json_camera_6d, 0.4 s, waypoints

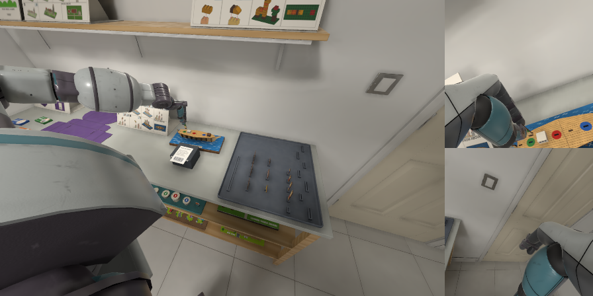R 557 39 168, 0 72 70, 74 -47 49, 119, tips 21 -14 152, 30 130 154, 6 130 155. L -226 -160 868, 4 65 76, -5 76 -65, 0, tips 21 -46 153, 25 -65 155, 9 -55 82. Base. Head 48 44. Camera 641, 0 -72 -69
{"right": {"position": [0.557, 0.039, 0.168], "rotation": [-0.676, -0.513, 0.529, 0.737, -0.470, 0.486], "gripper": 0.119, "thumb": [0.021, -0.014, 0.152], "index": [0.030, 0.130, 0.154], "middle": [0.006, 0.130, 0.155]}, "left": {"position": [-0.226, -0.160, 0.868], "rotation": [0.998, 0.008, -0.061, -0.046, 0.756, -0.653], "gripper": 0.000, "thumb": [0.021, -0.046, 0.153], "index": [0.025, -0.065, 0.155], "middle": [0.009, -0.055, 0.082]}, "base": [0.000, 0.000, 0.000], "head": [0.829, 0.767]}

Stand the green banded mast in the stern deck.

{"right": {"position": [0.557, 0.039, 0.168], "rotation": [-0.676, -0.513, 0.529, 0.737, -0.469, 0.487], "gripper": 0.119, "thumb": [0.021, -0.014, 0.152], "index": [0.030, 0.130, 0.154], "middle": [0.006, 0.130, 0.155]}, "left": {"position": [-0.237, -0.150, 0.883], "rotation": [0.999, -0.003, -0.038, -0.023, 0.755, -0.655], "gripper": 0.000, "thumb": [0.022, -0.053, 0.151], "index": [0.026, -0.059, 0.153], "middle": [0.009, -0.055, 0.082]}, "base": [0.000, 0.000, 0.000], "head": [0.829, 0.767]}
